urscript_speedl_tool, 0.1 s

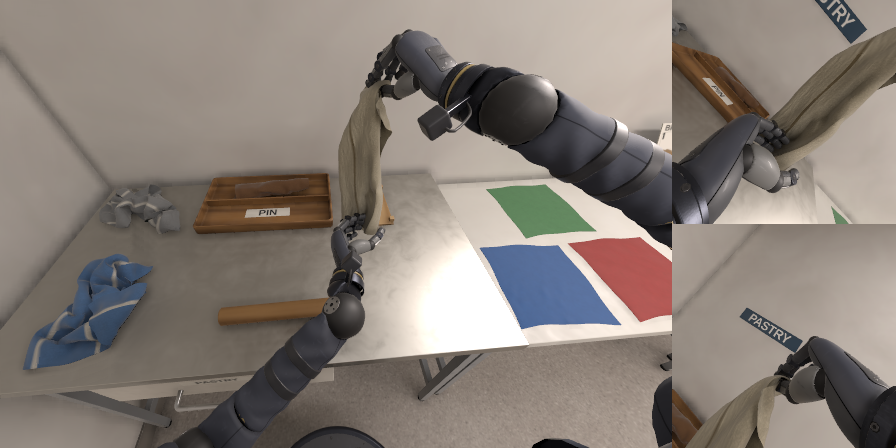R 67 149 470, -47 57 67, -33 -82 47, 0, tips 17 38 125, 21 52 126, 8 48 126, -13 47 122, -28 49 109. L 76 424 407, 70 9 71, 71 0 -70, 40, tips 15 -18 125, 21 -73 126, 4 -74 125, -12 -75 122, -28 -76 109. Base. Head -6 46. Camera 1481, 0 72 70, 100 0 0

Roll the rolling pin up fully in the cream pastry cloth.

speedl(in_tool([0.000, 0.000, 0.000, 0.00, 0.00, 0.00]), a=5) # right
rq_move(253) # right
set_thumb([0.000, 0.000, 0.000]) # right
set_index([0.000, 0.000, 0.000]) # right
set_middle([0.000, 0.000, 0.000]) # right
set_ring([0.000, 0.000, 0.000]) # right
set_little([0.000, 0.000, 0.000]) # right
speedl(in_tool([0.000, 0.000, 0.000, 0.00, 0.00, 0.00]), a=5) # left
rq_move(172) # left
set_thumb([0.001, -0.032, 0.000]) # left
set_index([0.000, 0.025, 0.000]) # left
set_middle([0.000, 0.019, 0.000]) # left
set_ring([0.000, 0.029, 0.000]) # left
set_little([0.000, 0.020, 0.000]) # left
set_base([0.000, 0.000, 0.00])
set_head([0.00, 0.00])
